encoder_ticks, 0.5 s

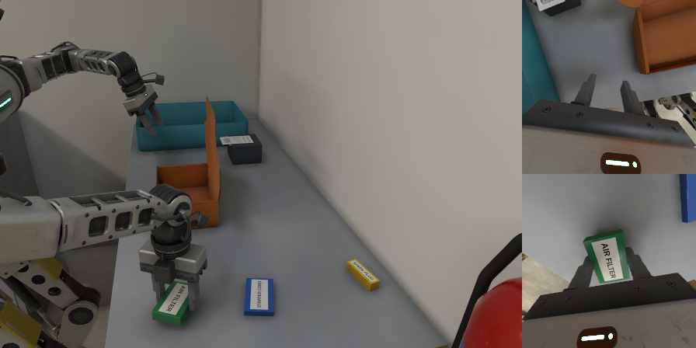R joints 85 62 -103 100 85 -73 -22, 432 -317 32, 0 0 -100, 88 -48 0, 57. L joints 97 76 -92 129 76 -81 27, 408 289 177, 38 2 -92, -43 -88 -20, 45. Torso joints 389. Base. Camera 439 -877 562, 24 87 -43, 97 -25 3
3016,2755,876,3188,3011,1215,1796,57,3154,2908,1004,3521,2909,1128,2353,45,389,0,0,2048

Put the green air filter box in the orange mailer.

3134,2745,931,3243,3091,1072,1960,55,3154,2908,1004,3520,2908,1128,2353,45,389,0,0,2048
